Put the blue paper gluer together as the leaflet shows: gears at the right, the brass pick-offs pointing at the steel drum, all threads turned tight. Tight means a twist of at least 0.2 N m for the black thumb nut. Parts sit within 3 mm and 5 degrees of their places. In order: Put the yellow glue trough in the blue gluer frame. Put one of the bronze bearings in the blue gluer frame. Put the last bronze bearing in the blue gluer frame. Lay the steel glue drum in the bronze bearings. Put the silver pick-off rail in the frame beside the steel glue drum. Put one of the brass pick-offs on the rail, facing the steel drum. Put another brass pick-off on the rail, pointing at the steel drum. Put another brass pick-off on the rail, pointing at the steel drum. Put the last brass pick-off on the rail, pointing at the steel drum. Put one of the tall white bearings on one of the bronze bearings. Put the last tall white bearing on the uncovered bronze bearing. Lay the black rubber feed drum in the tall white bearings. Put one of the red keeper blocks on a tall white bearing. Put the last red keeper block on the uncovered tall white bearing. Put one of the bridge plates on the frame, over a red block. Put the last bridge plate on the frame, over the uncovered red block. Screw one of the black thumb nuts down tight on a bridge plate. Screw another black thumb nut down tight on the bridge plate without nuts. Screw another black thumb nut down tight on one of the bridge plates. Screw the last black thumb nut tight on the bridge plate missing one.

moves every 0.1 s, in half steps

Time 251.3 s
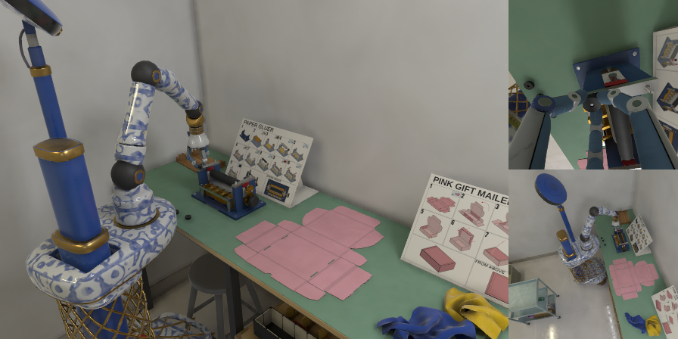C525 R434692676501600500600499495017t500483646i512507645m487513646e405581617

R500500493497528500500t501522488i475497486m516469482
R500500493500530500500
R500500493500530500500
R499500494497528500500
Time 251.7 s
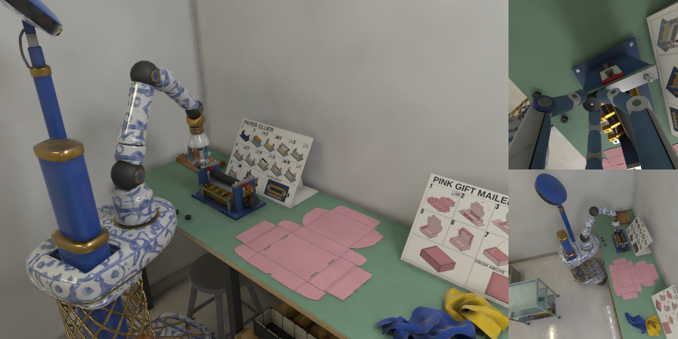C525 R434692676500600500597500475018t500483646i514506645m483507646e404581618

R501500496497528500500t501521488i473498485m520477482
R502500494500520500500
Rt501521488m522480482
R501500496
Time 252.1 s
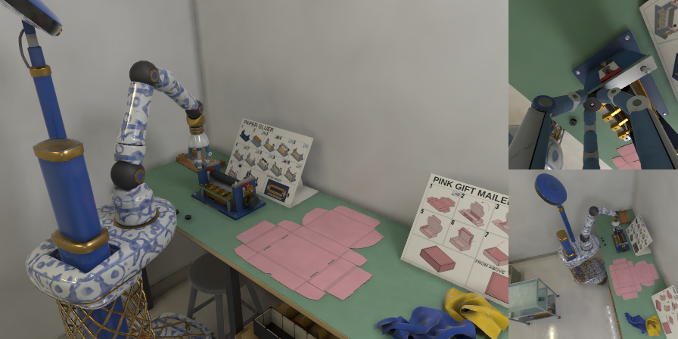C525 R434692676500600500593500462018t500483646i514506645m482505646e404581618

hold
Rt500518490i476498488m520484486
R501498496t500508496i490498496m509492495
R501496496t500499500i500500501m500499500
Rt500499500i501501500m499500500
Rt500499500m498500500
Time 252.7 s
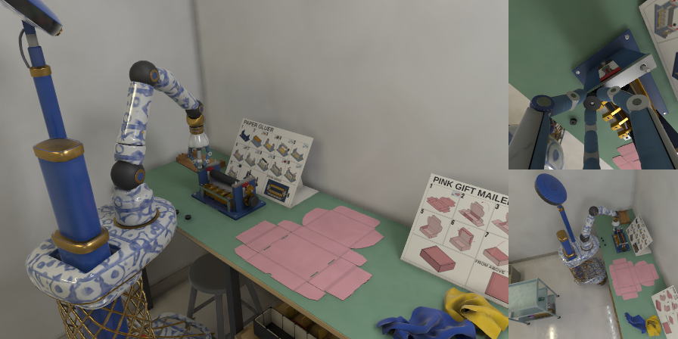C525 R434692676500600500592499462022t500480647i517505647m481506646e403581618

Rt500499499i500503499m498500499
Rt500497499i502504499m496502499
Rt500493499i507507499m496505500
Rt500493500i508508500m497506501
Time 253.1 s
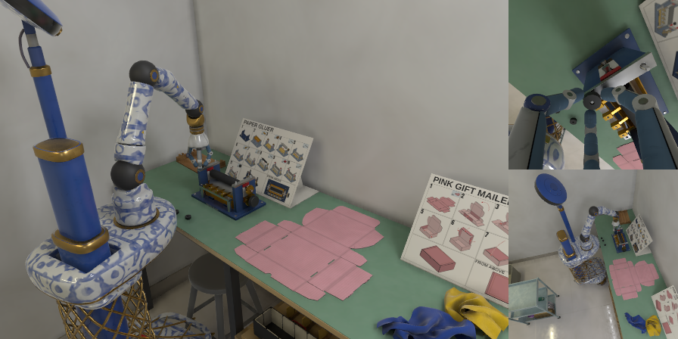C525 R434692675500600500592499462032t500475646i521511645m477509646e403581618

Rt500496501i505505501m498505501
R500494500i501502501
R500488500m500502500
R500478500
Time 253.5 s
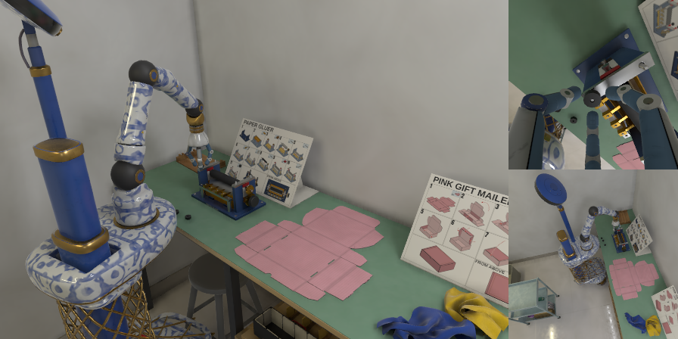C525 R434691675500600500592499462038t500473647i524514646m476513646e403580617

R500468500
R500468500
R500474500
R500484500
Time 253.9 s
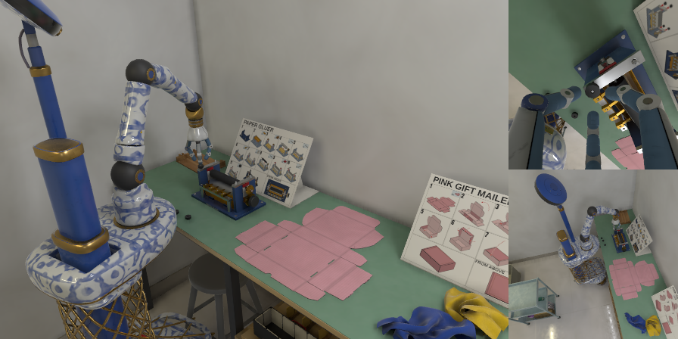C525 R434684675501600500592499462038t500473647i523514646m477513646e402579615

hold
hold
hold
B494498500
B481495499
